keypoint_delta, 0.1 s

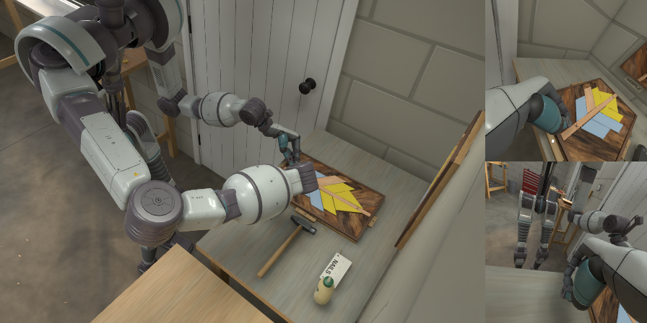R 80 976 766, -18 98 2, -46 -10 88, 0, tips 24 48 133, 28 65 135, 9 55 85. L 224 997 942, 24 59 -77, -86 -24 -45, 0, tips 21 -50 153, 25 -67 155, 8 -54 91. Base. Camera 1897, 2 73 69, 100 -3 0

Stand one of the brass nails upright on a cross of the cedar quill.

R517495509484498493487497504t500502500i501498498m500500500 L500500500t500499500i501503499m500500501 B500500500
